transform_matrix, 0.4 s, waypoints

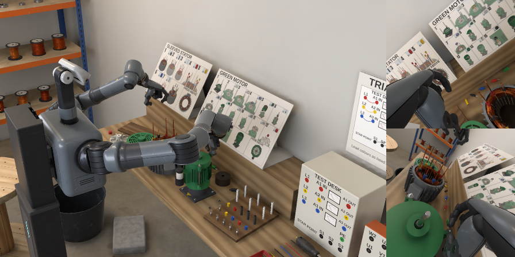R 620 -104 183, 0 -1 -100, 33 94 -1, 4, tips 17 31 107, 25 61 109, 6 44 74, -13 41 67. L 546 259 289, 0 0 -100, -99 -11 0, 28, tips 17 -16 108, 27 -78 109, 6 -44 75, -13 -40 66. Base. Camera -402 -1595 1292, 46 74 -48, 85 -53 0
right matrix: -0.943 0.332 -0.004 0.620 0.332 0.943 -0.010 -0.104 0.000 -0.011 -1.000 0.183; gripper: 0.004; thumb: 0.017 0.031 0.107; index: 0.025 0.061 0.109; middle: 0.006 0.044 0.074; ring: -0.013 0.041 0.067
left matrix: 0.106 -0.994 -0.004 0.546 -0.994 -0.106 0.000 0.259 -0.001 0.004 -1.000 0.289; gripper: 0.028; thumb: 0.017 -0.016 0.108; index: 0.027 -0.078 0.109; middle: 0.006 -0.044 0.075; ring: -0.013 -0.040 0.066
base: 0.000 0.000 0.000

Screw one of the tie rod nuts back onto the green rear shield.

right matrix: -0.894 -0.449 0.001 0.618 -0.449 0.894 0.000 -0.100 0.000 0.000 -1.000 0.184; thumb: 0.017 0.032 0.107; middle: 0.006 0.044 0.075; ring: -0.013 0.041 0.066
left matrix: 0.106 -0.994 -0.005 0.546 -0.994 -0.106 0.000 0.260 0.000 0.005 -1.000 0.289; gripper: 0.029; middle: 0.006 -0.044 0.074; ring: -0.013 -0.041 0.066
